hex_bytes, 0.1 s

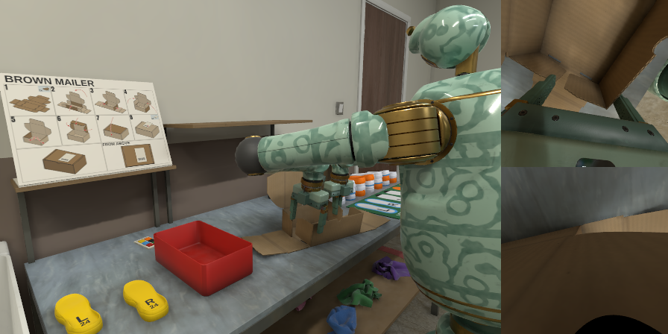R 326 371 1094, -4 100 8, 89 0 46, 2. L 176 350 922, -10 99 13, 66 16 -73, 103. Base. Camera 422, 0 17 99, 100 2 0

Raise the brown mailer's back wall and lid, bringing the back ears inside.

800800800800800800FFB7FB7ED7DB83880E81F112800800800
